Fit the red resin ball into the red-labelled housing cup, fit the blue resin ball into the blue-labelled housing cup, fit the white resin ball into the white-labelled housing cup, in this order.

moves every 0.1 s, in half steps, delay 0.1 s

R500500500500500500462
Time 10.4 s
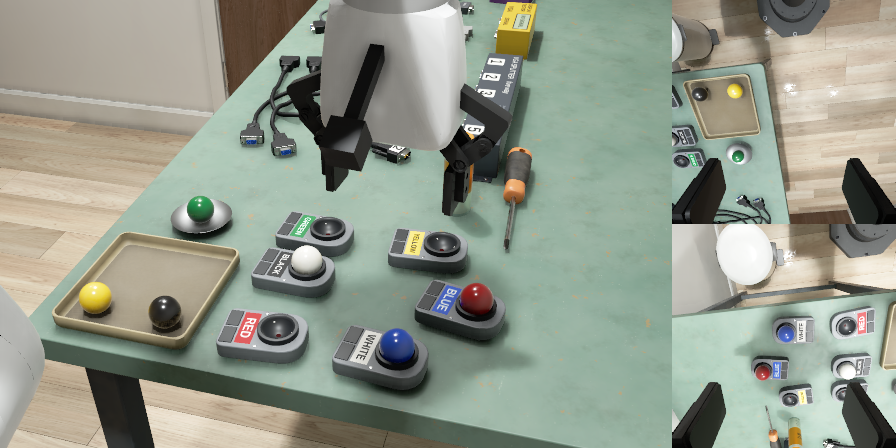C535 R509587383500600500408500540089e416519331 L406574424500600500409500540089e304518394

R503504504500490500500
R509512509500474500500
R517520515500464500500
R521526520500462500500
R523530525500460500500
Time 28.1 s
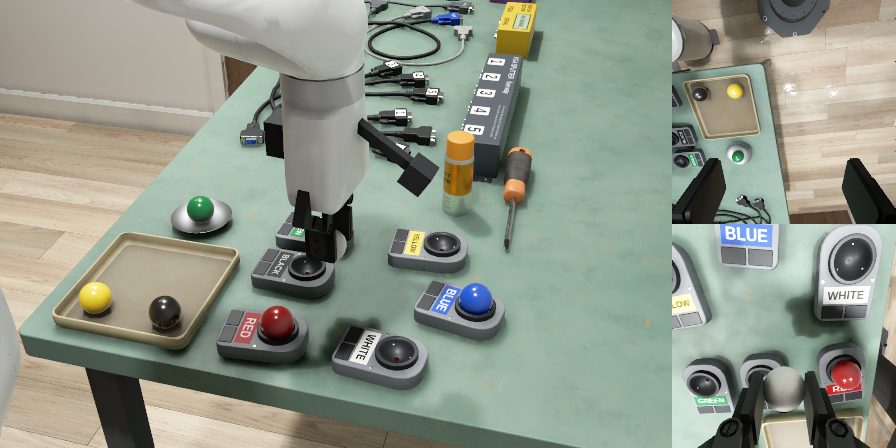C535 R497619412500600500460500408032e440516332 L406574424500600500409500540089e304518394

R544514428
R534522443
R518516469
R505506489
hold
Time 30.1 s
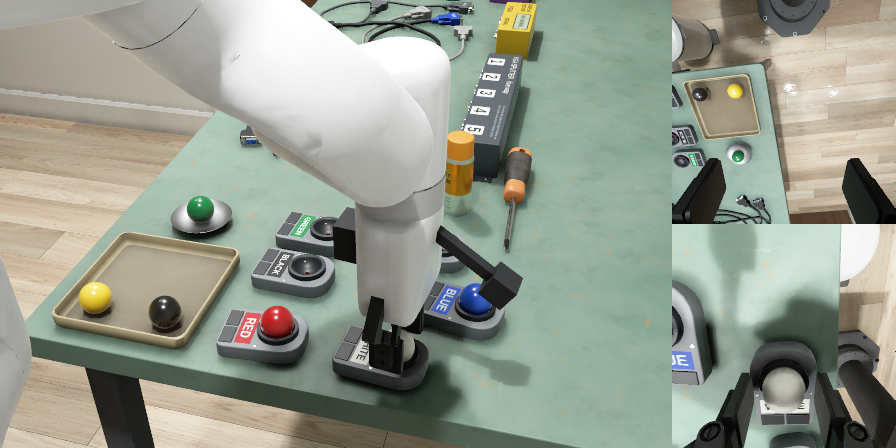C535 R511632390500600500460500408050e444516330 L406574424500600500409500540089e304518394

R500494500
R500470500
R500440500
R497414492e427500503
R492404480
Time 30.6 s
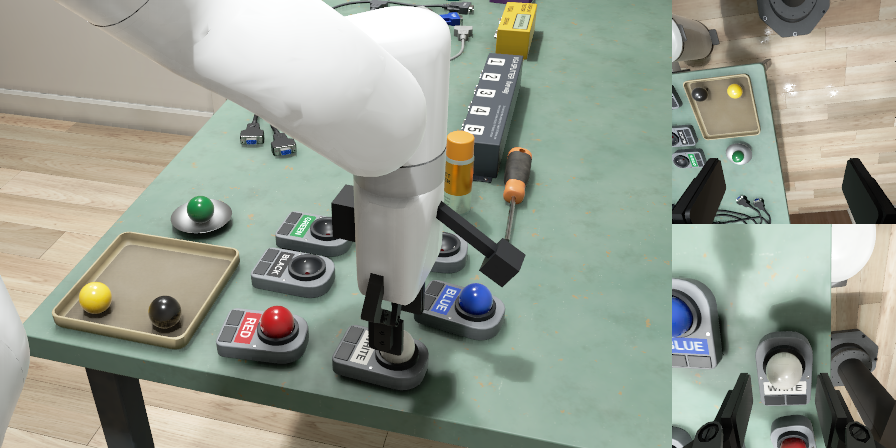C535 R511624390501600500460501408051e439516330 L406574424500600500409500540089e304518394

R489402474
R487412473
R490446479
hold
hold
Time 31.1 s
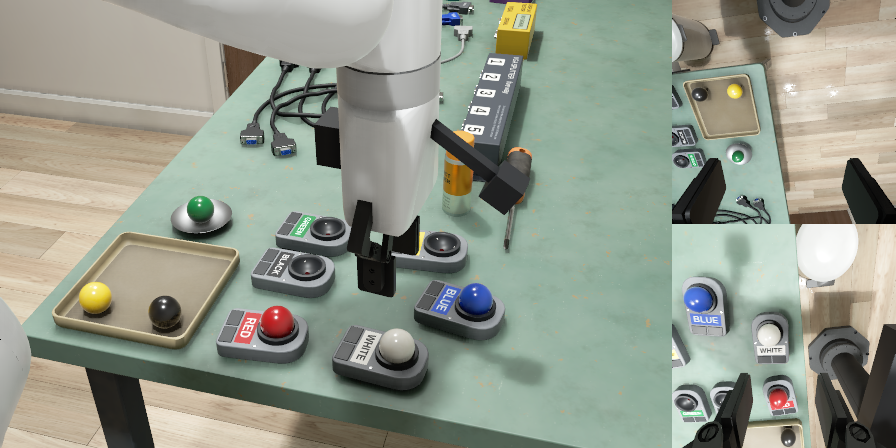C535 R509604385501600501460501408051e420518329 L406574424500600500409500540089e304518394

hold
hold
R500500500
hold
hold
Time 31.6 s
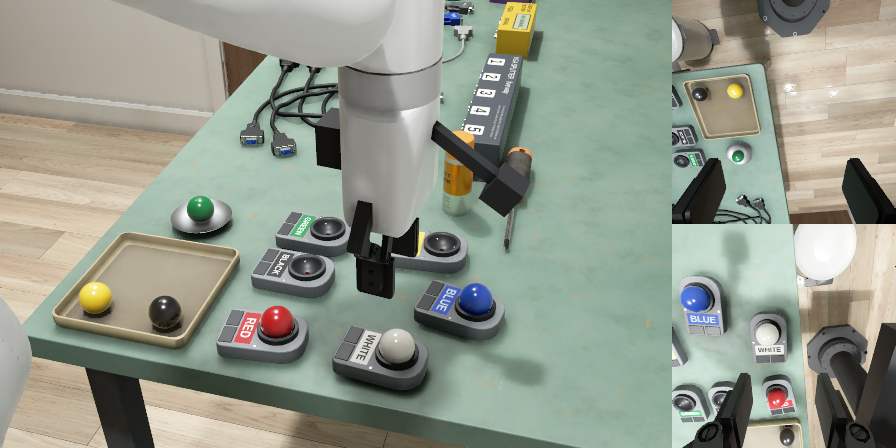C535 R509605384500600500460500408051e421518329 L406574424500600500409500540089e304518394

hold
hold
hold
hold
hold
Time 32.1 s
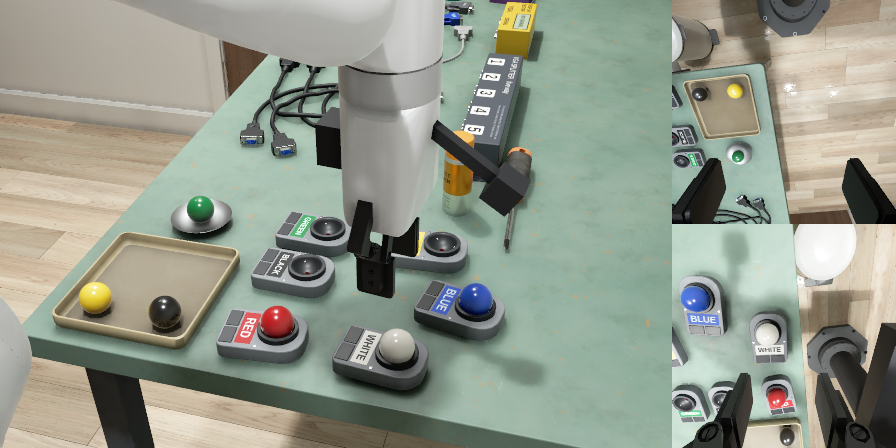C535 R509605384500600500460500408051e421517329 L406574424500600500409500540089e304518394

done
